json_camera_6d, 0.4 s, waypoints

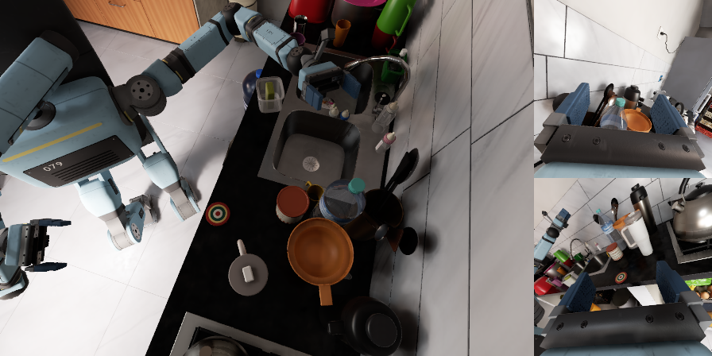R -515 166 658, 100 5 7, -5 100 -7, 94. L 165 -196 628, 42 71 -57, -91 34 -25, 94. Camera 1871, 1 -38 -92
{"right": {"position": [-0.515, 0.166, 0.658], "rotation": [0.073, -0.064, -0.995, -0.048, 0.997, -0.068], "gripper": 0.094}, "left": {"position": [0.165, -0.196, 0.628], "rotation": [-0.018, -0.623, -0.782, -0.907, 0.338, -0.249], "gripper": 0.094}}

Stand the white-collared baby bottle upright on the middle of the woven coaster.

{"right": {"position": [-0.515, 0.166, 0.658], "rotation": [0.073, -0.064, -0.995, -0.048, 0.997, -0.068], "gripper": 0.094}, "left": {"position": [0.264, -0.202, 0.721], "rotation": [0.092, -0.442, -0.892, -0.867, 0.404, -0.290], "gripper": 0.094}}
